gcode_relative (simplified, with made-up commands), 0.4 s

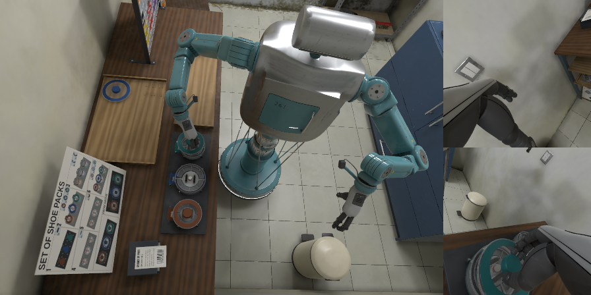R 268 -362 98, 2 1 -100, 74 67 2, 33, tips 15 22 124, 24 70 125, 6 71 125. L 445 251 270, 0 0 -100, -100 0 0, 96, tips 15 12 123, 21 -106 124, 4 -106 125. Base. Camera 766 -179 1176, -43 -3 -90, -27 96 9

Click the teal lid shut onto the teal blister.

T1 G91 G1 X-2.0 Y4.7 Z-1.0 A-0.1 B0.4 C1.4 S18.3
T1 M100 (thumb) -1.0 -5.4 2.3
T1 M100 (index) 0.1 2.0 0.8
T1 M100 (middle) 0.3 2.4 0.6
